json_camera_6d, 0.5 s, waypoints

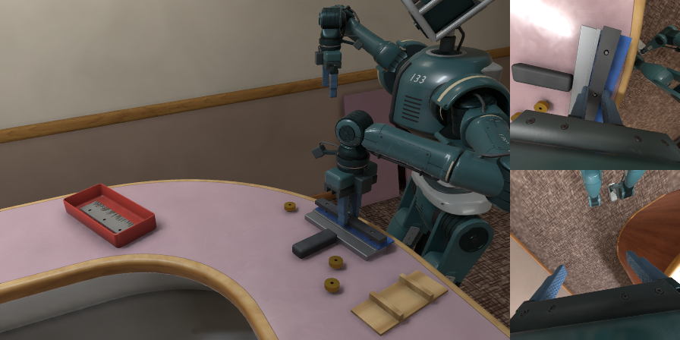R 234 -259 1399, 5 89 45, 5 45 -89, 110. L 208 100 987, 4 88 47, 83 -29 48, 24. Base. Camera 590, -5 -89 -45
{"right": {"position": [0.234, -0.259, 1.399], "rotation": [0.998, -0.064, 0.021, 0.047, 0.449, -0.892], "gripper": 0.110}, "left": {"position": [0.208, 0.100, 0.987], "rotation": [-0.559, -0.366, 0.744, 0.828, -0.292, 0.479], "gripper": 0.024}, "base": [0.000, 0.000, 0.000]}

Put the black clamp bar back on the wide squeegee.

{"right": {"position": [0.234, -0.259, 1.399], "rotation": [0.998, -0.064, 0.021, 0.047, 0.449, -0.892], "gripper": 0.110}, "left": {"position": [0.208, 0.110, 0.992], "rotation": [-0.559, -0.366, 0.744, 0.828, -0.291, 0.479], "gripper": 0.018}, "base": [0.000, 0.000, 0.000]}
